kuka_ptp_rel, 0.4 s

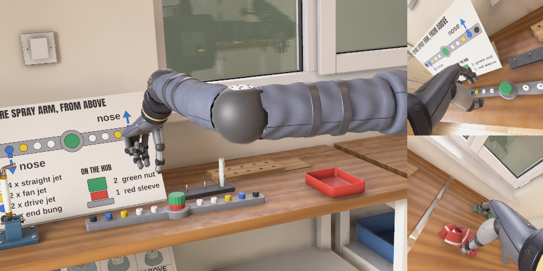R joints 87 40 -62 108 -119 99 -122, 559 -155 1052, 0 0 -100, 100 0 0, 96, tips 15 -12 123, 21 106 124, 4 106 125, -13 107 122, -28 104 102. L joints 79 96 -78 83 80 -56 19, 453 680 937, 0 0 -100, -88 -47 0, 47, tips 15 -16 124, 24 -78 125, 6 -78 126, -10 -40 66, -21 -39 60. Torso joints 616. Base. Camera -806 761 1314, 96 -16 -24, -18 -98 -6

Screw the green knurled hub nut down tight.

END
